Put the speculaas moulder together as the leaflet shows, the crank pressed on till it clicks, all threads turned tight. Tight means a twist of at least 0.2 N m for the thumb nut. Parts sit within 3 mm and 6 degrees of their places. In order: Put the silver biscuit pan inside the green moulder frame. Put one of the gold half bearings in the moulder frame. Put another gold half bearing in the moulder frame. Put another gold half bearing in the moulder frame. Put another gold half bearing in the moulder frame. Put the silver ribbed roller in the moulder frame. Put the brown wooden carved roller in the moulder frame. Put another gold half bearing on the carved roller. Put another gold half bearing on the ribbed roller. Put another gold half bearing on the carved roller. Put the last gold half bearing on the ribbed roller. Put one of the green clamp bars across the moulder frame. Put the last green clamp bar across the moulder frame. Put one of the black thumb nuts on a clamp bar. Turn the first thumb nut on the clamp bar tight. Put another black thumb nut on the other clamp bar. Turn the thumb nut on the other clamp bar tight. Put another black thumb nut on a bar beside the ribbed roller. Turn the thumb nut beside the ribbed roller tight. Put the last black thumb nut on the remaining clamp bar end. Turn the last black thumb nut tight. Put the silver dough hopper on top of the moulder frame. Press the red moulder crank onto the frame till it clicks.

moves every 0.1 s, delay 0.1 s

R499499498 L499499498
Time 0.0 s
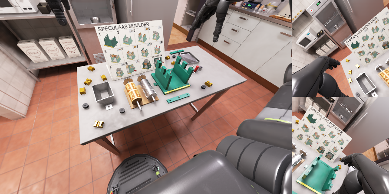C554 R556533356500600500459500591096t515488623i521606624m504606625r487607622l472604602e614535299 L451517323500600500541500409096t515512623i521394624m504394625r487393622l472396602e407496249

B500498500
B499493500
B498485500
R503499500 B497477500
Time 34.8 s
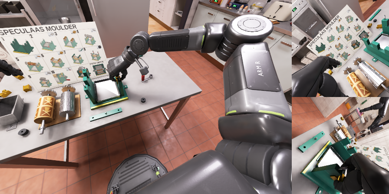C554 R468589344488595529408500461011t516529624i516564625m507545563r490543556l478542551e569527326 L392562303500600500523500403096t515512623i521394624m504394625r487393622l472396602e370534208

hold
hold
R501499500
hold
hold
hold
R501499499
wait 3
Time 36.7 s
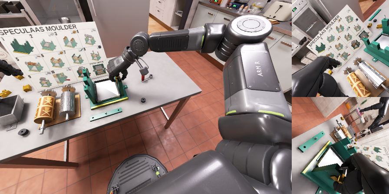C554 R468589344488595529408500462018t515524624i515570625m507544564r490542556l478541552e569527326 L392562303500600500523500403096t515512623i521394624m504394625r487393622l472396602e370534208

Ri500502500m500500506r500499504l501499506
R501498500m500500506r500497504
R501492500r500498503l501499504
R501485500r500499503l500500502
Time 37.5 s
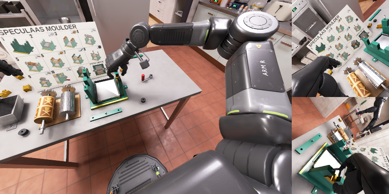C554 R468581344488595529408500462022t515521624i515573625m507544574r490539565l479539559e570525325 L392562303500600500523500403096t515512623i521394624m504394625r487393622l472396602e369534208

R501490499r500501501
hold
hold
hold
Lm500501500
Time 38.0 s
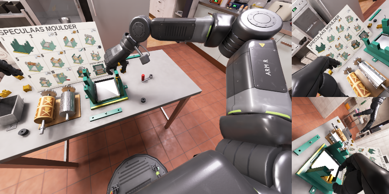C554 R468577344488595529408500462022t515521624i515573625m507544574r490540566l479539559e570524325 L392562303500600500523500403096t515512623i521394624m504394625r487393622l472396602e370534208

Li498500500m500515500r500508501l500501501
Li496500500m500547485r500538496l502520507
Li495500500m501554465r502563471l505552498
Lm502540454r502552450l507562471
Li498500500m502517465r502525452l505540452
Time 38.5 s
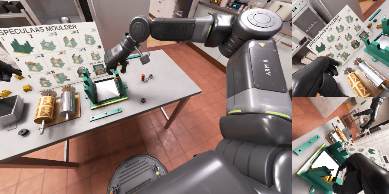C554 R468577344488595529408500462022t515521624i515573625m507544574r490540566l479539559e570524325 L392562303500600500523500403080t515512623i517394624m504440609r487435615l474422609e369534208

Lr501504474l502512464
Ll500499483
Lm500500499
R502494500e501495498 L498502495500501501500t500495501i500505501r500500499
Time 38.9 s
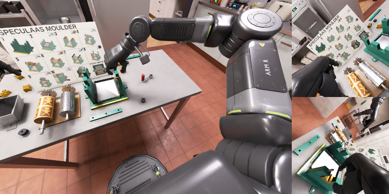C554 R468577344488595529408500462022t515521624i515573625m507544574r490540566l479539559e570524325 L392562303500600500523500403072t515512623i515395624m506457575r490460567l479461562e369534208

R503484500 L491509488500503502500t500489502i500511502
R508477501499504501500 L483516480500504504500t500488501i500512501
R516479503497512501500 L476522474500505506500t500488500i500513500
R524484506496520501500 L473526470500507507500t500490500i500511500
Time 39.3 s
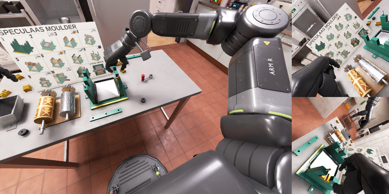C554 R469573344488595529407499463022t515521624i515573625m507544574r490540566l479539559e571521323 L388566299497600500520500402057t515502625i515405626m506457575r490460566l478461560e369537203

R530489508494525502500e525486485 L471529468499507507500t500489500i500512500
R533492509493527502500e526486483 L470529468499507507500t500488500i500511500
R534494509493527502500e525488483 L471528468499507507500t500490500i500505500
R534495509494527502500e524491483 L470529468500507508500t500498500i500504500
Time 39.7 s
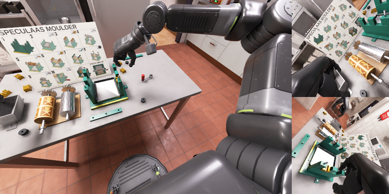C554 R480568348494597524400495494022t515521624i515573625m507544574r490540566l479539559e581516318 L376577287488599500511501401035t515488625i515420625m506456575r490460566l478461560e370544187

R534494509494527502500e523494484 L470529467500507508500t500498500
R534494509493526502500e522502488 L471529468500507507500t500498499i500505499l500500499
R534493510493527501500e522506490 L470528468499507507500t501482497i502518497m500500497r500499498l501500498
R534494510493527501500e520511492 L472527469499507507500t500498500i500502500m500500499r500499500l500500499
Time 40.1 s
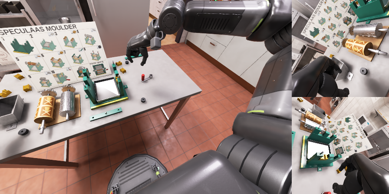C554 R493566352499599516405494532022t515521624i515573625m507544574r490540566l479539559e591514312 L363589274477597501501501400028t515483624i516425625m506457575r490460566l478461560e374550172

R534494510494527501500 L474526471499507507500t500503501i499494501m500500501
R534494509494526502500e517509491 L480522478500505505500t499508501r500500501l500500501
R533493509494526502500e516511493 L487518486500503503500m500500501
R529495508494522501500 L495512494
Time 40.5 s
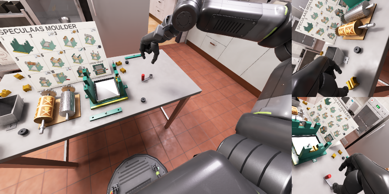C554 R507563355501600507424496565022t515521624i515573625m507544574r490540566l479539559e599518308 L352600262469595503492500400025t515481624i515425625m506457574r490459566l478461559e379552162

R524497507495518501500
R516497505497513500500 L501501500500500501500
R508498502
hold
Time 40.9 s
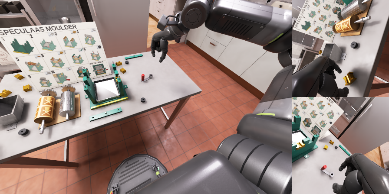C554 R516562358500600500443500582022t515521624i515573625m507544574r490540566l479539559e603521306 L351603261468595503491500400027t515482624i515424625m506457575r490460566l478461560e380552161

L500499500
hold
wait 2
R501500500 L501499501
hold
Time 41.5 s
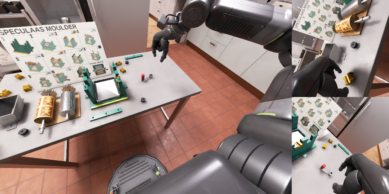C554 R517562358501600500445500583022t515521624i515573625m507544574r490540566l479539559e603521306 L351603261467595503491500400027t515482624i515424625m506457575r490460566l478461560e380552161

R501500501
hold
hold
hold
L500508501t500496500i500503500
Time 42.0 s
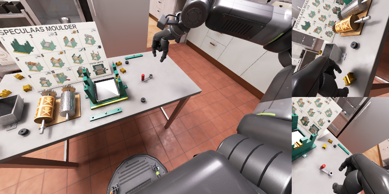C554 R517562358501600500444500583022t515521624i515573625m507544574r490540566l479539559e603521307 L351603261467595503491500400027t515482624i515424625m506457575r490460566l478461560e380552161

L500516502500501499500t501484497i501515497m500500498r500500498l500499498
L500520502t500495500i500504500m500500499r500500499l501500500
L500517501t500502501i500498501m500500501r500501500
L501510500i499494501m500500501r500500501l500500501
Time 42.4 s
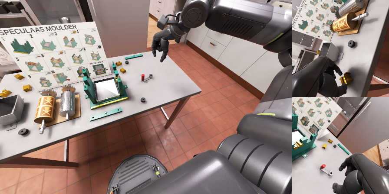C554 R517562358501600500444500583022t515521624i515573625m507544574r490540566l479539559e603521307 L351609262468595503490500401012t516472623i516434624m506457573r490460565l479461559e379552162

L501503500
Lt500502500
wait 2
Lt500494500i500504500
hold
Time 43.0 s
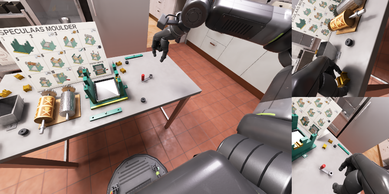C554 R517562358501600500444500583022t515521624i515573625m507544574r490540566l479539559e603521307 L351612262468595503490500401022t515479625i515428625m506457574r490460566l478461560e379552162

Lt500494500i500504500
Lt500495500i500505500
Lt500495500
Lt500500499i500505500
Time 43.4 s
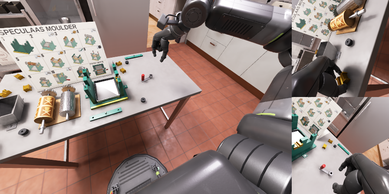C554 R517562358501600500444500583022t515521624i515573625m507544574r490540566l479539559e603521307 L351612262468595503490500401013t515473625i515432625m506457574r490460566l478461560e379552162

Lt500498499i500502499
Lt501492498i501507498m500500499r500500498l501500499
Lt501486497i502511497m500500497r500500497l501500497
Lt501485496i502513496r500500497
Lm500500497r500500497l501500497
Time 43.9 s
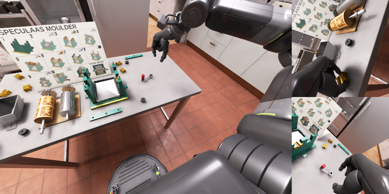C554 R517562358501600500444500583022t515521624i515573625m507544574r490540566l479539559e603521307 L351612262468595503490500401009t515470624i516435625m506457572r490460564l479461558e379552162

Li502514496m500500497r500500497
Lm500500497r500500497l500500498
Li502513496m500500497r500500497l500500498
hold
L501497500m500500497r500499497l500499498
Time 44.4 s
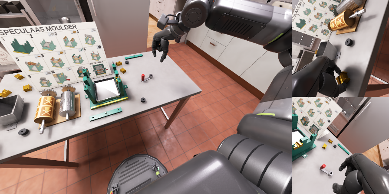C554 R517562358501600500444500583022t515521624i515573625m507544574r490540566l479539559e603521307 L351612262468595503490500401009t515470624i516435625m507456568r490460560l479461554e379552162

L502488500
L504477502m500500497l500499498
L516472512500505499500
L529472522500511498500m500499498r499499499l500499499
